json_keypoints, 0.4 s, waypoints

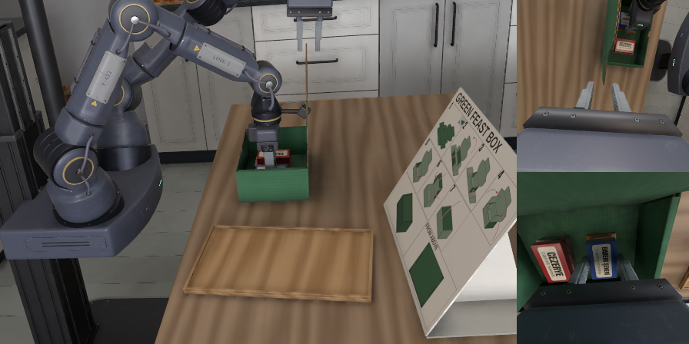R 488 -58 46, 0 0 -100, 1 -100 0, 49. L 587 163 274, -6 -26 -96, -100 -3 7, 32. Base. Camera 615 -1375 699, -11 89 -45, 99 8 -8
{"right": {"points": [488.4, -57.4, 166.0, 488.2, -22.9, 45.9, 488.7, -92.1, 46.0]}, "left": {"points": [593.6, 194.3, 389.5, 560.5, 162.8, 275.5, 612.7, 164.1, 272.0]}, "base": [0.0, 0.0, 0.000]}

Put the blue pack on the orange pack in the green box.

{"right": {"points": [488.5, -57.0, 162.3, 488.1, -15.2, 42.2, 488.7, -99.4, 42.4]}, "left": {"points": [593.4, 194.5, 389.6, 560.3, 162.9, 275.6, 612.5, 164.3, 272.1]}, "base": [0.0, -0.1, 0.000]}
